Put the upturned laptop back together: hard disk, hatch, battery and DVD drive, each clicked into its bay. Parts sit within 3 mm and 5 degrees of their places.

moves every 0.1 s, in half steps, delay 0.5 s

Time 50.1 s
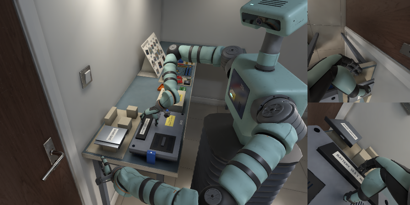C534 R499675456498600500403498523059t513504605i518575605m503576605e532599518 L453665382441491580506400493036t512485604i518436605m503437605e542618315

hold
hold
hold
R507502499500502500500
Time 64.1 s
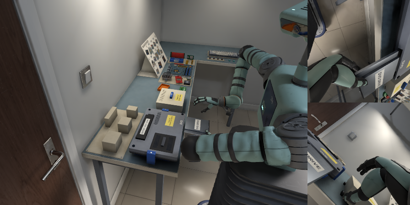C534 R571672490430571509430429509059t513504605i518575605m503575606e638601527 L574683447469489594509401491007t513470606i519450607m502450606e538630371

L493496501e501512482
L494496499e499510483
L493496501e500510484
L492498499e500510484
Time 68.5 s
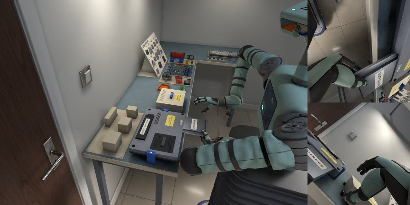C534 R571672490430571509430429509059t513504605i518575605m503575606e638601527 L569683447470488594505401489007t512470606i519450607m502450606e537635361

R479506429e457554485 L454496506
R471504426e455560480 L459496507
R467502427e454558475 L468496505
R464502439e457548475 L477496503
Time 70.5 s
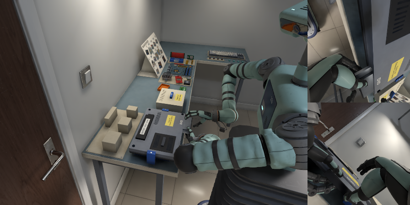C534 R554675461430570510430429509059t513504605i518575605m503575606e617626518 L551683450469488594506401489012t512472606i519448607m502448607e531628356

R477496503 L529486451t500516500i499484499m501483500
R480496504 L529480453t500517501i500483500m501483500e496498475
R481498502 L526476459t500515500i500485500m501486500e495494481
R481500502 L521470465i500491500m500492500
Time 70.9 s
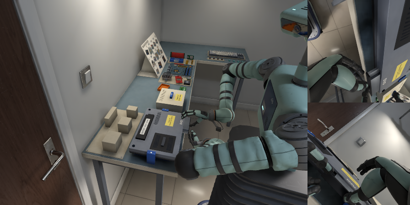C534 R548675462430570510430429509060t513503605i518575605m503575606e614624517 L555683442470488594506401489024t512478605i519442606m502442605e531631351

R483500504t501503500 L517468471m500497500
R480502504 L514468476
R477504506t500507500 L508472481
R474504506500500503500t500509500 L503478487
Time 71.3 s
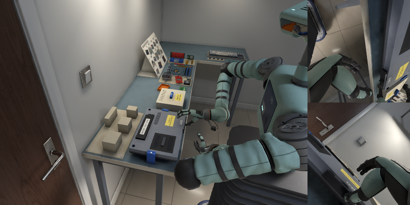C534 R543675463430570510430429509059t513504605i518575605m503575606e611623517 L561680432470488595506401489063t513498605i518423606m503422605e531631345

Rt500510500 L498488494
R478506505t500512500
Rt500513500
Rt500514500
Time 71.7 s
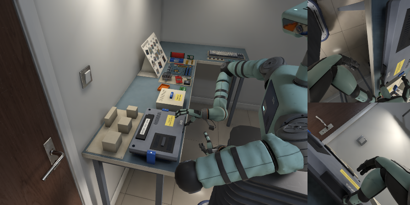C534 R541675463431571510429430510064t513498604i518575605m503575606e610622517 L566674426470488595506401489075t513504604i518417605m503416605e530629341

Rt500515500
Rt500516500
Rt500517500 L491500502
Rt500518500 L487500503
Rt500519500 L486502501
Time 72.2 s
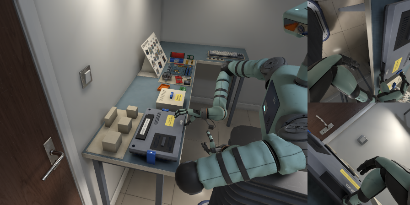C534 R541675464432572509428431510064t513498604i518575605m503575606e610622517 L567672424470488594506401489075t513504604i518417605m503416605e530629341

Rt500520500 L488502502
Rt500521500
Rt500522499
Rt500523499
R484504503t500518501i500505500m500505500e493504495
R503502497t500514502i500508500m500508499e503508497
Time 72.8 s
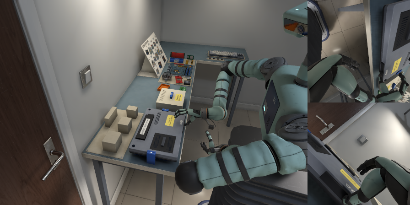C534 R541675464432573509428431510064t513499604i518575605m503575606e610622517 L566672425470488594506401489075t513504604i518417605m503416605e529628341

R527496499e519508505
R553484506t500510502m500504500e538498515
R563468521t499502501e549474525
R552454543t500488499e550444534
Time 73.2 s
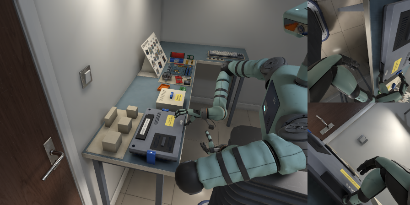C534 R541675464432572509428431510063t513500604i518576605m503576606e610621517 L565672425470488594506401489075t513504604i518417605m503416605e529628341

R537448555t500485498e550428534
R523454554t500487498e544430526
R515462544t500492499
R511472532
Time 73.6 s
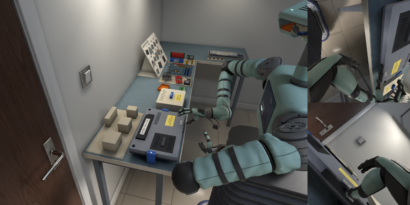C534 R550672466430571509430430510059t513511606i518583605m503583605e617619520 L564672425470488594505401489075t513504604i518417605m503416605e529628341

R508480519
R506488508
R503494500
hold
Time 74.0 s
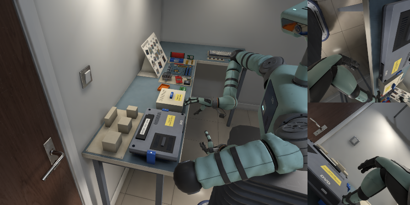C534 R556662477430571509430429510073t512497605i518583605m503583605e627604526 L565672425470488594506401489075t513504604i518417605m503416605e529628341

hold
hold
hold
L505496496
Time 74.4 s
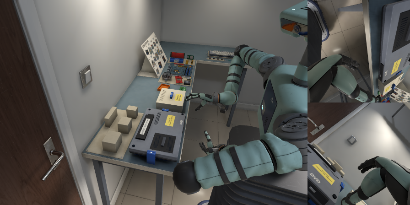C534 R557660480430570509430429510075t513495605i518583605m503583605e631601527 L565672425470488594506401489075t513504604i518417605m503416605e529628341

L509494495
hold
L503498497
hold
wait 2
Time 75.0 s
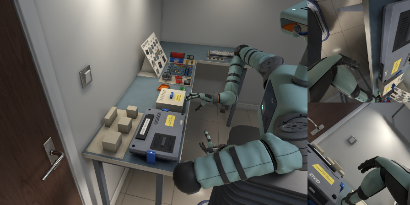C534 R557660480430570509430429510075t513495605i518583605m503583605e630601527 L565672425470488595506401489075t513504604i518417605m503416605e530628341

hold
hold
hold
hold
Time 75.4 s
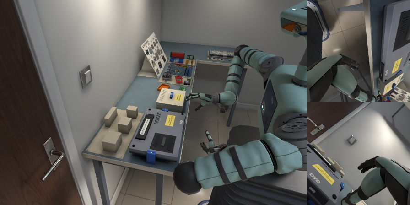C534 R557660480430570509430429510075t513495605i518583605m503583605e630601527 L566672425470488594506401489075t513504604i518417605m503416605e530629341

hold
hold
hold
hold
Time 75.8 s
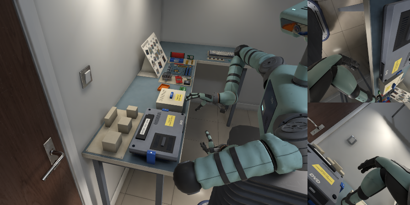C534 R557660480430570509430429510075t513495605i518583605m503583605e630601527 L566672425470488594506401489075t513504604i518417605m503416605e530629341

hold
hold
hold
hold
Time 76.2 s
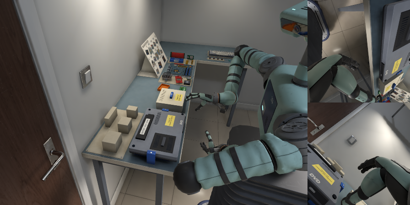C534 R557660480430570509430429510075t513495605i518583605m503583605e630601527 L566672425470488594506401489075t513504604i518417605m503416605e530629341

done
